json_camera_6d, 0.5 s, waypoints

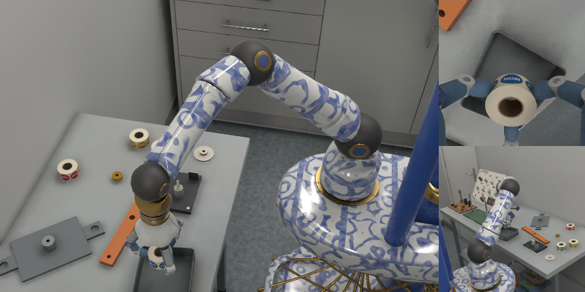R -129 243 1244, 0 70 72, 100 6 -7, 48, tips 0 -33 136, 27 16 133, -28 15 133. Base. Camera 1152, -1 -69 -73
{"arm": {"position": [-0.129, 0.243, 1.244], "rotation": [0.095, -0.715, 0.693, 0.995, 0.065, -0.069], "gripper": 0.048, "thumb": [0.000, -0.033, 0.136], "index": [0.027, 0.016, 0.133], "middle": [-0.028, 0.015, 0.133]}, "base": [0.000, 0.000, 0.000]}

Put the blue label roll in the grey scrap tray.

{"arm": {"position": [-0.113, 0.298, 1.278], "rotation": [0.090, -0.716, 0.692, 0.996, 0.061, -0.066], "gripper": 0.033, "thumb": [0.000, -0.029, 0.135], "index": [0.020, 0.012, 0.130], "middle": [-0.019, 0.011, 0.130]}, "base": [0.000, 0.000, -0.001]}
